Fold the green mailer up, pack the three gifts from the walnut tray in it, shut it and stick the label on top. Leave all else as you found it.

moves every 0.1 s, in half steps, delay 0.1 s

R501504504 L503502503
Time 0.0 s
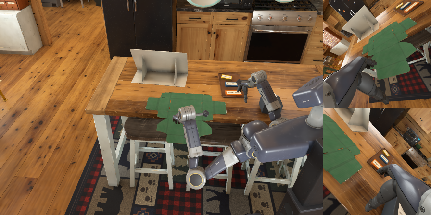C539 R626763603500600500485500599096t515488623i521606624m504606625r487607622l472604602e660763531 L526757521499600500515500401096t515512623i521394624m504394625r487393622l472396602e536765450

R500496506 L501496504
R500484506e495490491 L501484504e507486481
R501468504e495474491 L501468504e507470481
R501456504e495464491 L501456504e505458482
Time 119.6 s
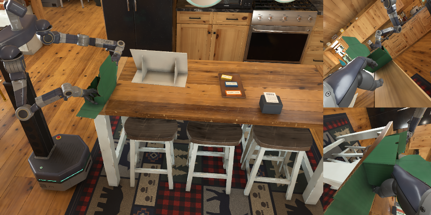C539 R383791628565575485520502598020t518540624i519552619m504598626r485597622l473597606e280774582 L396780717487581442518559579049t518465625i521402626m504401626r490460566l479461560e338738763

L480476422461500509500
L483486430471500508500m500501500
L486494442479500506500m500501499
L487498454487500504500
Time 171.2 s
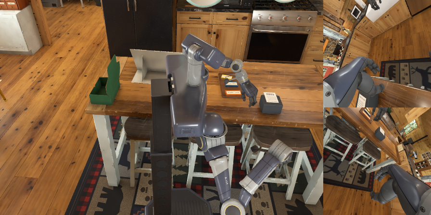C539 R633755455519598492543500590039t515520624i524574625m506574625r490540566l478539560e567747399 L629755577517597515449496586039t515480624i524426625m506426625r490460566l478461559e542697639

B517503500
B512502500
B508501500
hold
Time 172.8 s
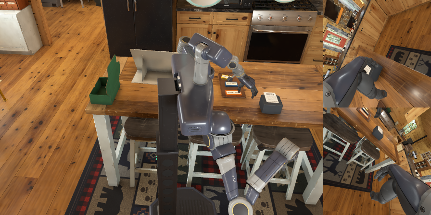C539 R639755456519598492543499590039t515520624i524574625m506574625r490540566l478539560e573747400 L629757605508597523411497545075t515498624i524408625m506408625r490460566l478461559e531689636

L486508591502440499500e490484494
L484508592502438499500e498476494
L486506591502438499500
L486506591501436498500
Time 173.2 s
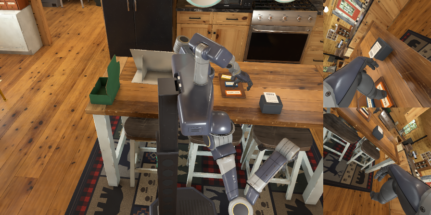C539 R639755456519598492543499590039t515520624i524574625m506574625r490540566l478539560e573747400 L626759624497597525400497501075t515498624i524408625m506408625r490460566l478461559e528688635

L487508589501436498500e521486502
L486508591500436500500e532472502
L486508591500436500500e537478504
L485508589502436499500e538494508
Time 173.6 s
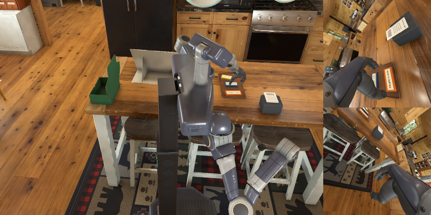C539 R639755456519598492543499590039t515520624i524574625m506574625r490540566l478539560e573747400 L623760643487597522411498454075t515498624i524408625m506408625r490460566l478461559e531688636

L487508589502438499500e538494508
L486510591502440499500e540494508
L486510591502442499500e541498507
L487508589501446498500e541496505
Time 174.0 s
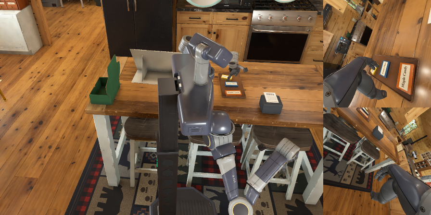C539 R639754456519598492543499590039t515520624i524574625m506574625r490540566l478539560e572747400 L620761660479596516436499423075t515498624i524408625m506408625r490460566l478461559e536690637

L485510589499448498500e543498505
L486508591500450500500e539510506
L486508585502456499500
L492508552502474499500
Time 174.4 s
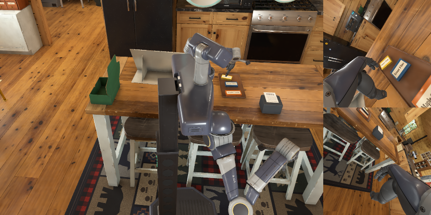C539 R639755456519598492543499590039t515520624i524574625m506574625r490540566l478539560e572747400 L616763681475597507474500403075t515498624i524408625m506408625r490460566l478461559e546696640

L497504519
hold
hold
hold
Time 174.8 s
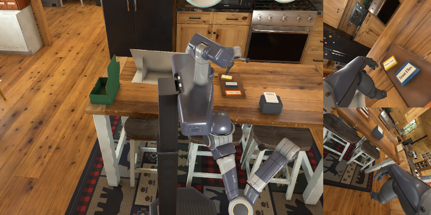C539 R639755456519598492543499590039t515520624i524574625m506574625r490540566l478539560e572747400 L615763682475597506478501403075t515498624i524408625m506408625r490460566l478461559e547696640

hold
L502506506
L504508507
L506508507
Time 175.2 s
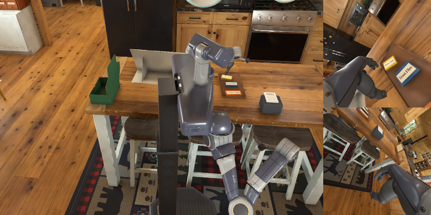C539 R639755456519598492543499590039t515520624i524574625m506574625r490540566l478539560e572747400 L616763683475597507477501403075t515498624i524408625m506408625r490460566l478461559e548697640

hold
hold
hold
L518508541500508500500t500501500i500499500m500499500
L536514577500516500500
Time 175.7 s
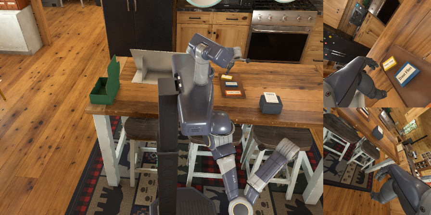C539 R639755456519598492543499590039t515520624i524574625m506574625r490540566l478539560e572747400 L616764683475597507477501403075t515498624i524408625m506408625r490460566l478461559e548697640

L542520584498516499500
L535522573499514498500e533504499
L528524555499512498500
L518526536499508498500
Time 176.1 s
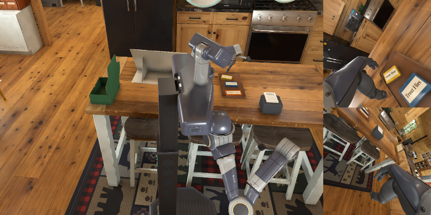C539 R639754456519598492543499590039t515520624i524574625m506574625r490540566l478539560e572747400 L624767700475597509466500406077t515499624i524407625m506408625r490460566l478461559e559704640

L510530520
L505534511
L504542507502500499500
L504544507
